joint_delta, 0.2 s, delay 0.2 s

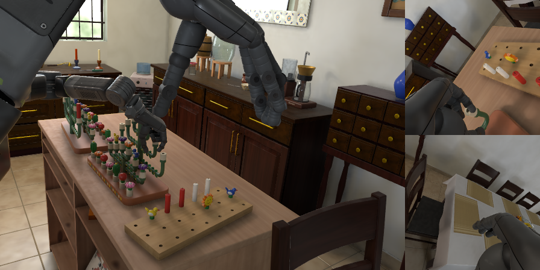R joints 116 54 -62 91 -97 109 -146, 439 -319 535, 0 0 -100, 100 0 0, 96, tips 15 -12 123, 21 106 124, 4 106 125, -13 107 122, -28 104 102. L joints 33 80 -32 123 52 -75 45, 414 397 191, -2 14 -99, -99 -11 0, 14, tips 15 -26 125, 15 -68 125, 6 -43 74, -10 -40 66, -22 -39 59. Torso joints 375. Base. Camera 352 -688 637, 19 92 -34, 98 -17 8

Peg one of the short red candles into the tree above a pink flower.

R499501500502500499501500 L572292433394388443553501t500500500i500500500m500499500r499500500l500500500 T501 B500500500
